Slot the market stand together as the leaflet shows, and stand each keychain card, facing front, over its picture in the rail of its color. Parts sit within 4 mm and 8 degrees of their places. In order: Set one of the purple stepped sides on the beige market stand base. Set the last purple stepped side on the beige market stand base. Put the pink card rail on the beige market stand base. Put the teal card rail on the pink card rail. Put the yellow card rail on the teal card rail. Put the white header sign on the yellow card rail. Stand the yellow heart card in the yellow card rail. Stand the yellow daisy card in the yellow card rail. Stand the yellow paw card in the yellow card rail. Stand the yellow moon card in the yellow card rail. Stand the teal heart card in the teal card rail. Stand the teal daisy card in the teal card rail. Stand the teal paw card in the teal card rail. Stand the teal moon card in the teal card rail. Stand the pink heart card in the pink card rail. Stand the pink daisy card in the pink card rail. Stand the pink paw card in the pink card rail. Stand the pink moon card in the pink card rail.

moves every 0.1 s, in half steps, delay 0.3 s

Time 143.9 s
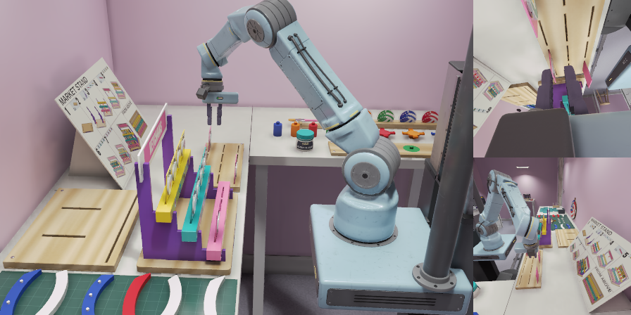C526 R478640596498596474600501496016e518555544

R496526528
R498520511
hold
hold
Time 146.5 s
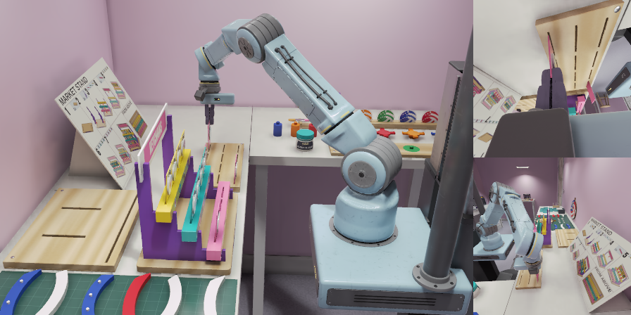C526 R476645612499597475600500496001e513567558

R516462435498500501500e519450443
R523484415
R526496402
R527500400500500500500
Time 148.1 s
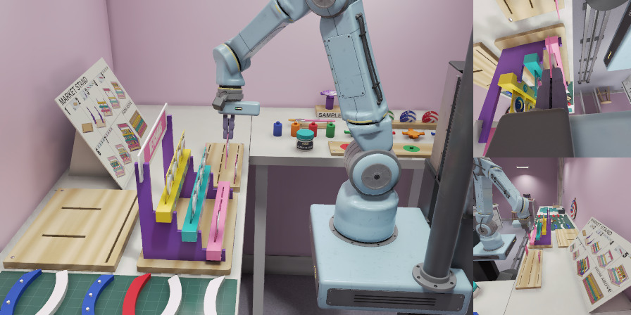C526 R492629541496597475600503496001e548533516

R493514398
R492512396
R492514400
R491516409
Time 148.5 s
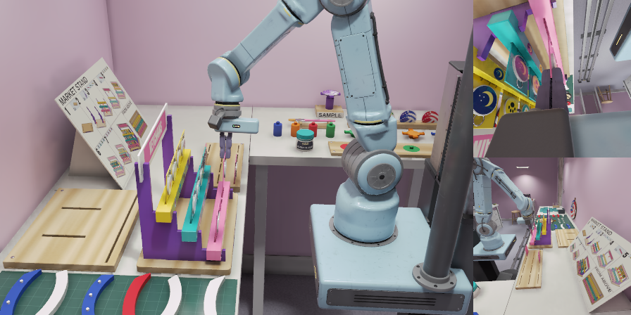C526 R491632518496597475600503496001e553531511

R491516432
R493514455
R496510478
hold
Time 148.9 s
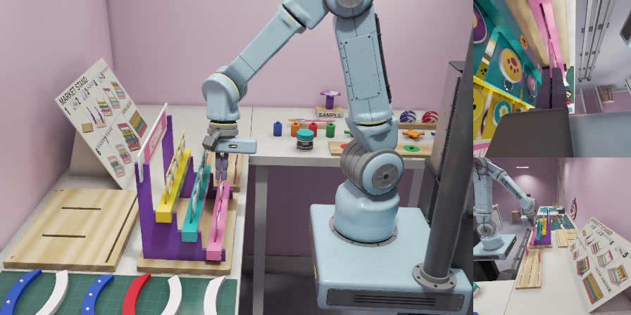C526 R489635498496597475600503496001e552531506

hold
R500498500501500502500
hold
R500500500
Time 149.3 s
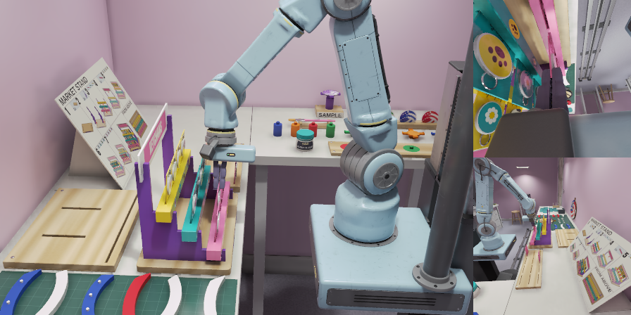C526 R488637493496597474600503496001e550532504

hold
R503504500
R504506499502498499500
R503510500
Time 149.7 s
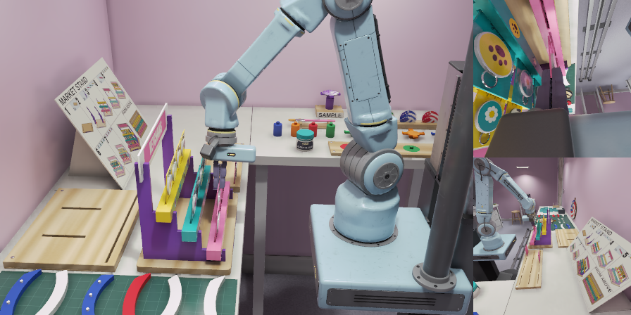C526 R488637493495597475600504496001e551532504

R500514500
R500518500
R500522500
R500514500
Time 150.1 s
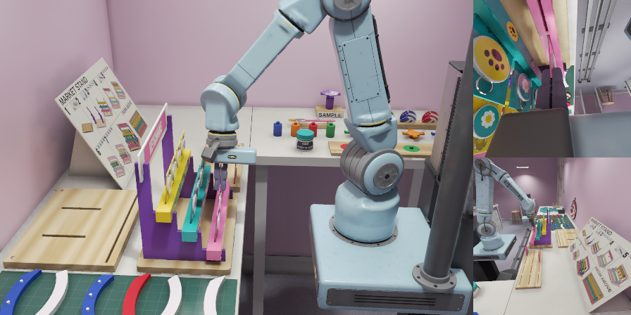C526 R489639493496597475600503497001e550532503

R500504500
hold
hold
R500500500500500500510
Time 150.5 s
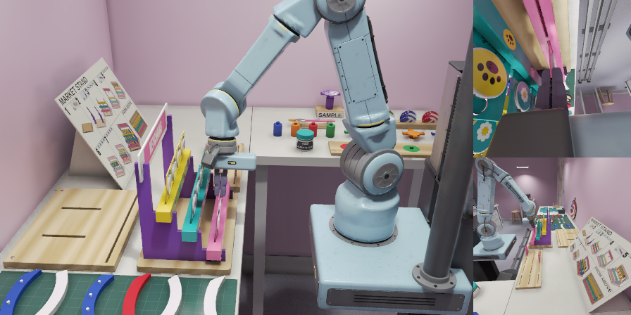C526 R489642493496597475600503497001e547533503

hold
hold
hold
hold
hold
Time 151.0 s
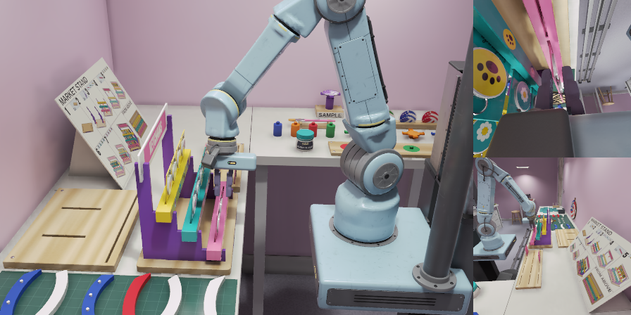C526 R489642493496597475600503497016e547533503

R497484512
R495472526
R498476557
R501490582
R506494598
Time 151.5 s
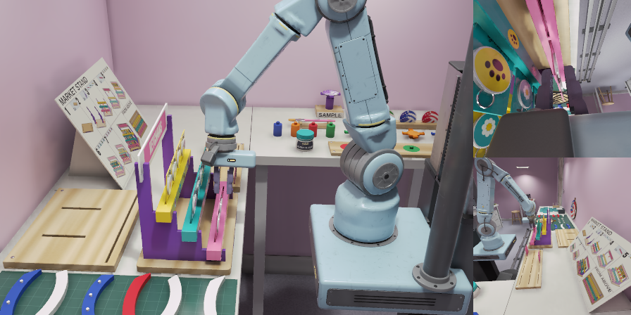C526 R488640495496597475600504497016e548533503

R508496600
R505496599
R506496601
R509500601
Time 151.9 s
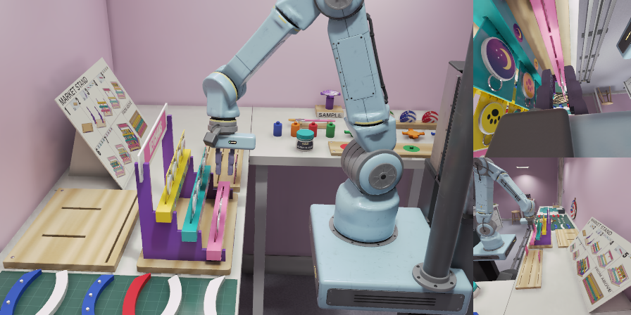C526 R489637513496597475600504497016e549532508

R513506600
R516512598500502497500
R521516594499502496500
R522520589499500496500
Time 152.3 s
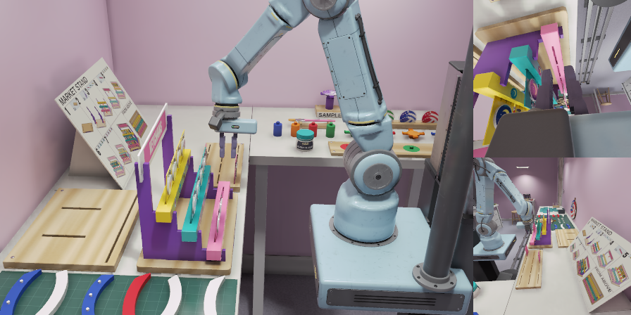C526 R491637535496597475600503497016e546533514

R522524579499500496500
R514528555
R505530529e469518516
R502520509
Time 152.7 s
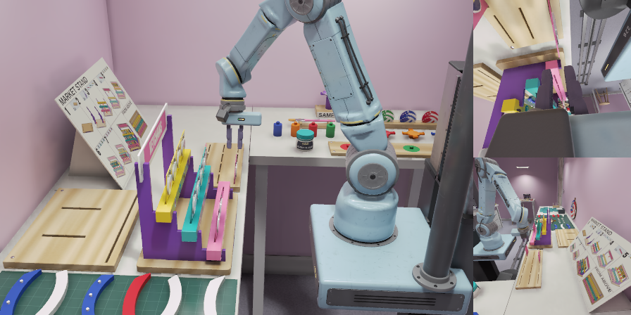C526 R495640555498597475600501496016e539536522

hold
hold
hold
R500516500
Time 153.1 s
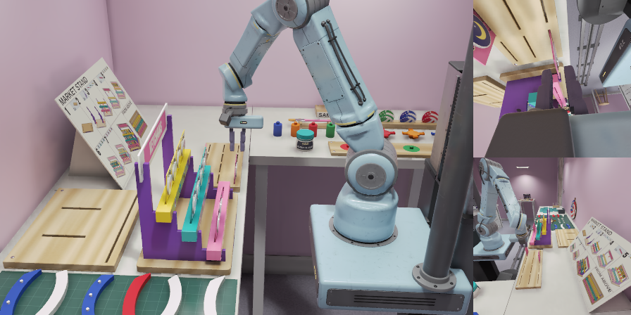C526 R496645561499597474600500496016e533540526

R502530499
R502534499
R503526500
R501514502
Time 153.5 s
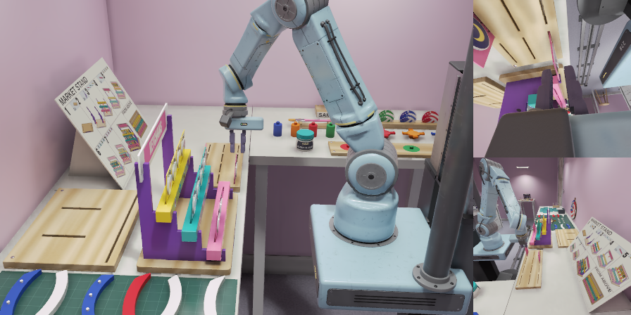C526 R496648561499597474600500496016e532540526

R500504500
hold
R500500500500500500484
hold
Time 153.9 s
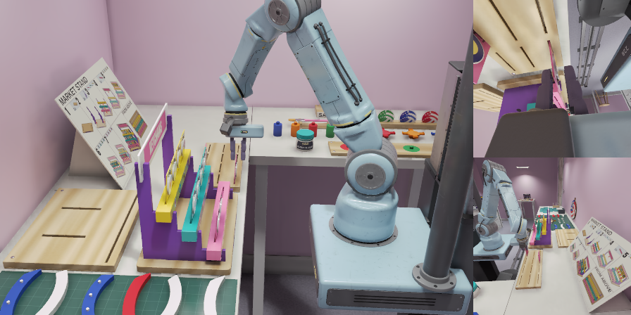C526 R497652561499597474600500496016e529542528

hold
hold
hold
hold
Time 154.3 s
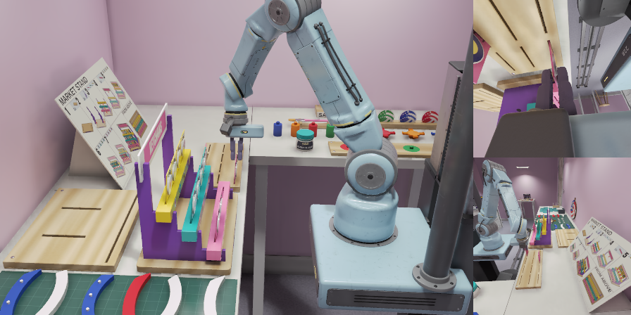C526 R497652561499597474600500496002e529542528

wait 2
R500478500
R500452500
R502424499
R499410496
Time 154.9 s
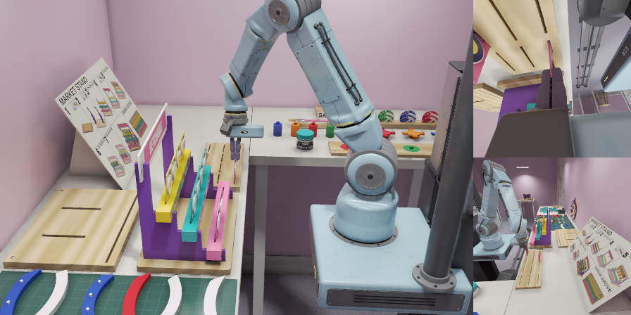C526 R497652561499597474600500496001e529542528

R495414484498500501500
R489432468500500503500
R481462439501500504500
R478492411499500506500
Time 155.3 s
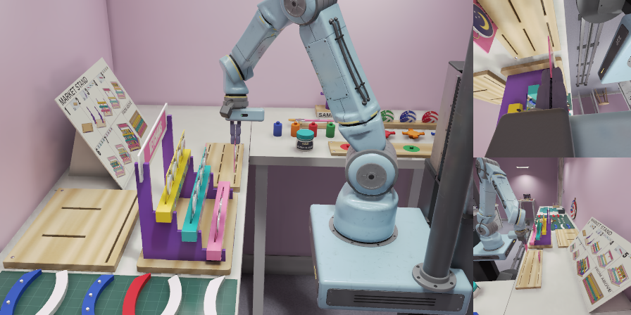C526 R497637560499597475600500496001e538537524

R480510397
R487516400
R490520397
R491520399
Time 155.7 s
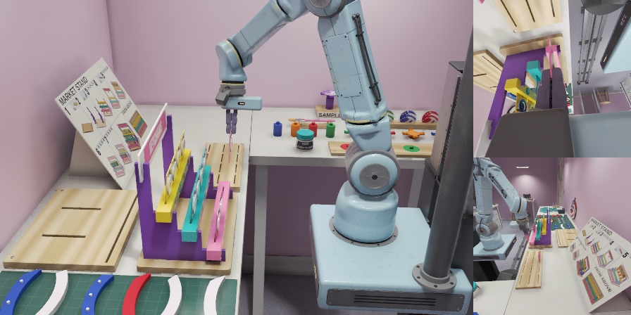C526 R493628547496597475600503496001e548533518

R491520402
R491520409
R491518429
R492516456
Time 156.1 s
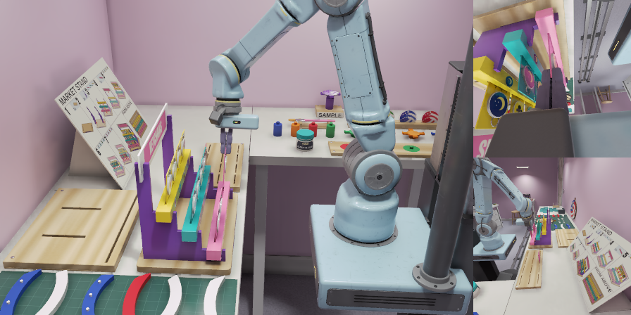C526 R491632525496597475600503496001e551531512

R494510479
hold
hold
hold
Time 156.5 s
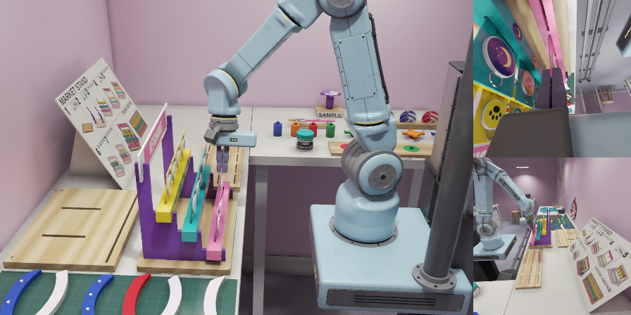C526 R489636510496597474600503496001e550532508

R504504499503498500500
R507506500
R504510499503500500500
R501514502
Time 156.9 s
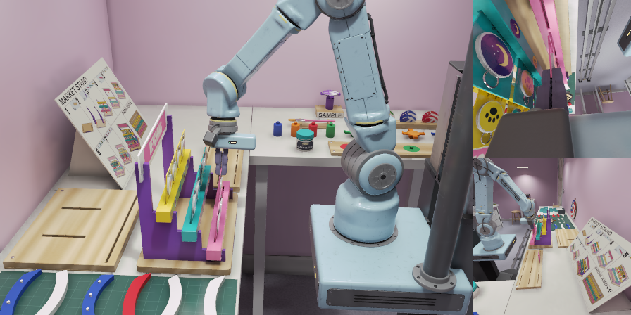C526 R489637509496596474600503496001e550532508

R500518500
R498522501
R498516501
hold
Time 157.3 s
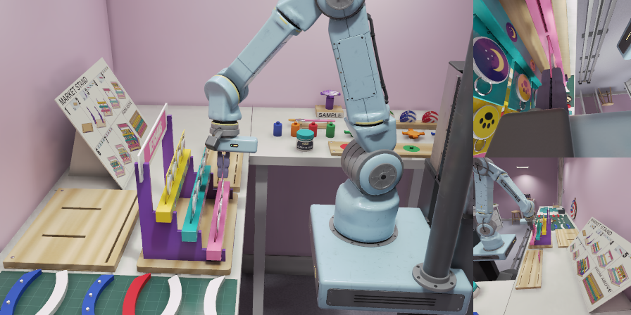C526 R490639509496597476600504496001e549532508

hold
hold
R500500500500500500510
hold
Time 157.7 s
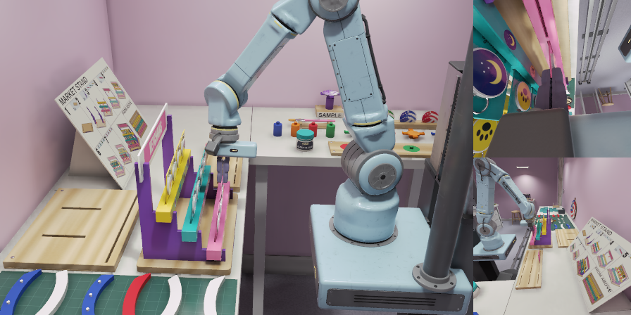C526 R490642509495597476600504496001e547533508

hold
hold
hold
hold
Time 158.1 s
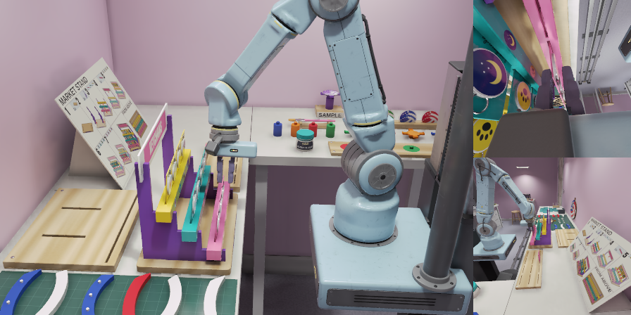C526 R490642509495597476600504496016e547533508

R497484512
R495470529
R500474560
R504488588
R503494603
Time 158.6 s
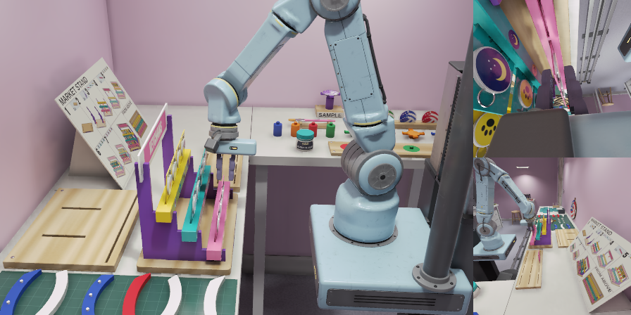C526 R489639511495597476600504496016e547533508

R500496606
R490500603500500497500
R480504600
R469510599
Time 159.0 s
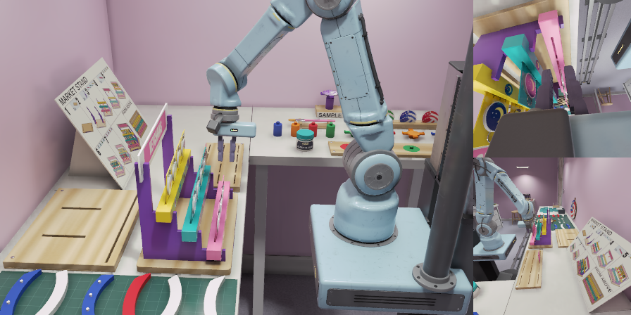C526 R489636530496597475600504496016e547533513

R465512599499500498500
R461514597
R460514596499500498500
R461514595500500497500
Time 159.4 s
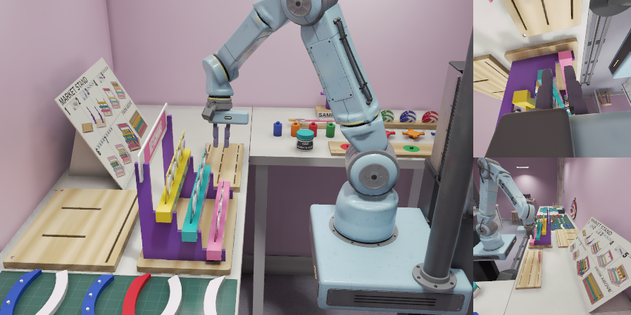C526 R484638552497597475600502497016e536537520

R465516584
R478524557
R491530532
R498520511500500500500
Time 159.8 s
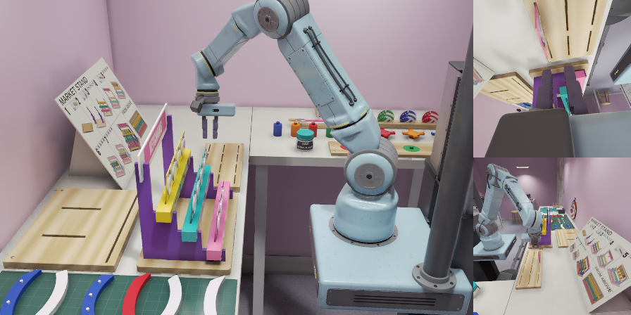C526 R476641572499597474600500497016e523546531

hold
hold
hold
hold
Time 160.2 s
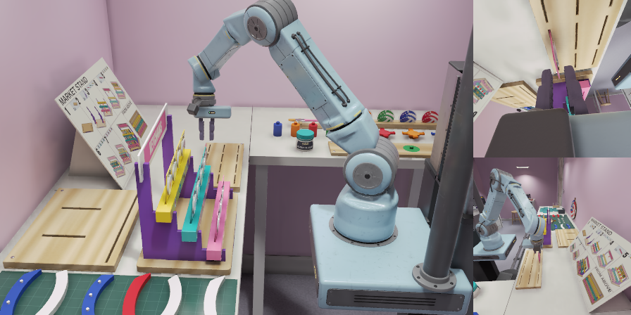C526 R474645579500597474600500497016e518552537

R500516500
R502530499500502500500
R502534499
R502526499
R500516500
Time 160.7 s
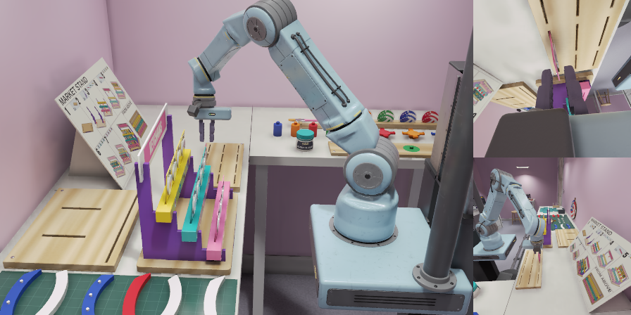C526 R474648578499597474600500497016e517553538

R500506500
hold
R500500500500500500484
hold
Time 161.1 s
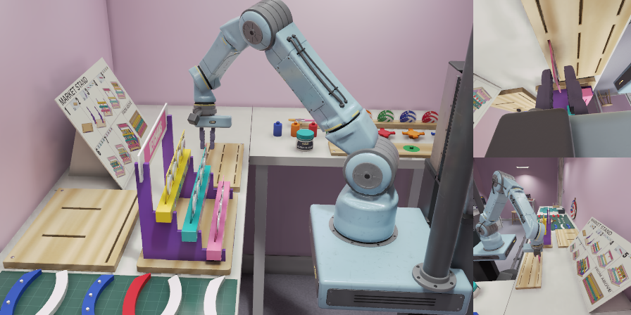C526 R474652578499597474600500496016e515555539

hold
hold
hold
hold
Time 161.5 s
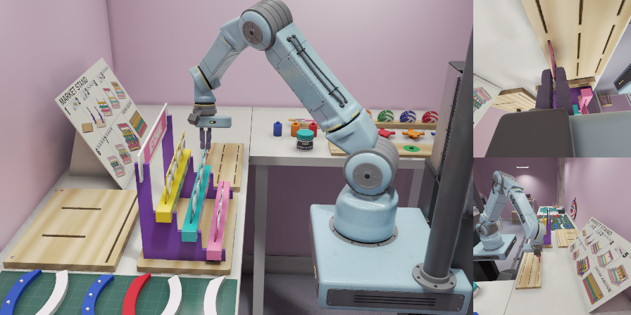C526 R474652578499597474600500496002e515555539

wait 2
R500478500
R500452500
R500426500
R500414497
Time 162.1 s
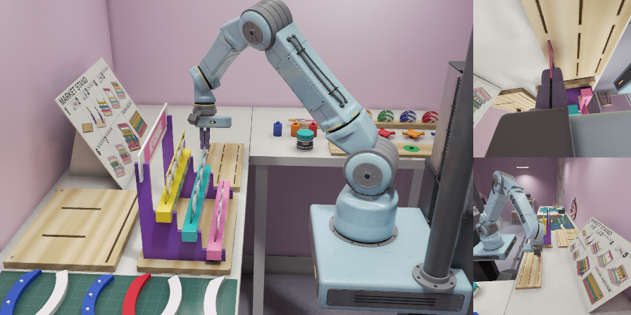C526 R474652578499597474600500496001e515555539

R509416488
R518432474498500501500
R533460450500500503500
R544480429500500503500
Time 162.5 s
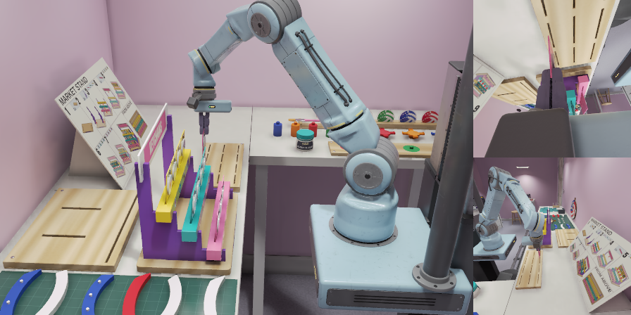C526 R474638578499597474600500496001e521549536

R551492419500500503500
R550500417500500503500
R545504413500500503500
R536508412
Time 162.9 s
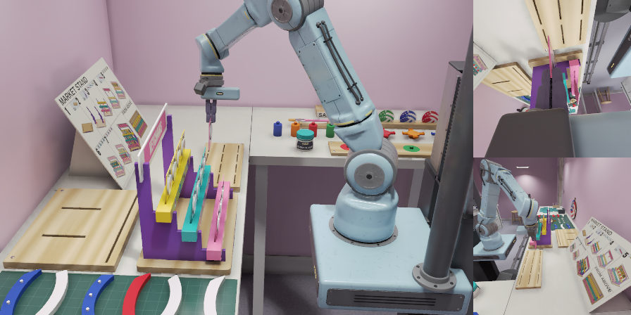C526 R481628568497597474600502496001e532541528

R521516409500500500500
R506524408
R494528409
R490528417
